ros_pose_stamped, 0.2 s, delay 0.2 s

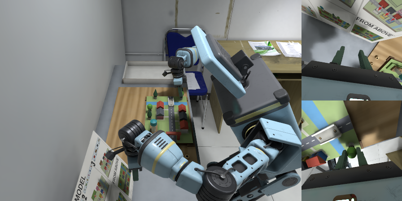R 340 -340 76, -20 5 -98, -17 -99 -1, 29. L 567 313 162, 0 0 -100, 18 -98 0, 43. Base. Camera 481 906 952, 3 -80 -60, -100 -3 -1
right_pose: {position: {x: 0.3395, y: -0.3404, z: 0.0758}, orientation: {x: -0.991, y: 0.085, z: 0.104, w: 0.015}}
right_gripper: {position: 0.0287}
left_pose: {position: {x: 0.5670, y: 0.3126, z: 0.1620}, orientation: {x: 0.996, y: 0.088, z: 0.001, w: 0.000}}
left_gripper: {position: 0.0435}
base: {forward: 0.0000, left: 0.0000, turn_left: 0.000}

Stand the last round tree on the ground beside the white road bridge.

right_gripper: {position: 0.0387}
left_pose: {position: {x: 0.5669, y: 0.3127, z: 0.1623}, orientation: {x: 0.996, y: 0.088, z: 0.001, w: 0.000}}
base: {forward: 0.0000, left: -0.0002, turn_left: 0.000}
